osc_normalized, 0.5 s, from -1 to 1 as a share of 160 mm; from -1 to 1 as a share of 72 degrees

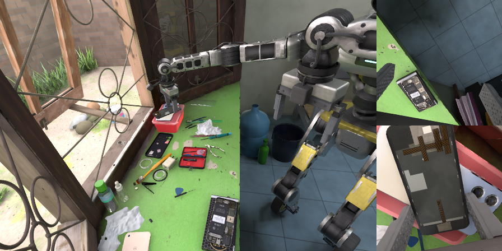R 463 -615 88, 0 0 -100, -2 -100 0, 66. L 403 -23 284, 0 0 -100, 0 100 0, 110. Camera 807 162 586, -39 -71 -59, -83 54 -10

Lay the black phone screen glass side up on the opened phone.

[-0.020, 0.021, 0.128, 0.000, 0.000, 0.000, -0.09, 0.000, 0.000, 0.000, 0.000, 0.000, 0.000, -1.00]
